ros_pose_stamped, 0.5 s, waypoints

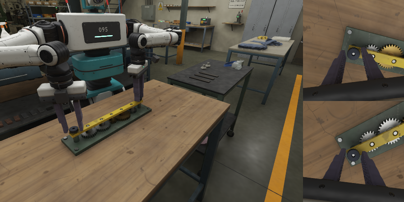R 467 -310 76, 0 0 -100, 45 89 0, 39. L 420 16 76, 0 0 -100, 51 -86 0, 39. Base. Camera 1001 -416 443, -66 58 -48, 66 76 2
right_pose: {position: {x: 0.4668, y: -0.3097, z: 0.0757}, orientation: {x: 0.233, y: 0.973, z: 0.002, w: 0.000}}
right_gripper: {position: 0.0391}
left_pose: {position: {x: 0.4197, y: 0.0165, z: 0.0764}, orientation: {x: -0.964, y: -0.267, z: 0.000, w: 0.001}}
left_gripper: {position: 0.0391}
base: {forward: 0.0000, left: 0.0000, turn_left: 0.000}

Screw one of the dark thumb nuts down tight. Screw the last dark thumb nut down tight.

right_pose: {position: {x: 0.4669, y: -0.3100, z: 0.0756}, orientation: {x: -0.061, y: 0.998, z: 0.002, w: 0.000}}
left_pose: {position: {x: 0.4197, y: 0.0165, z: 0.0764}, orientation: {x: -0.846, y: -0.533, z: 0.000, w: 0.000}}
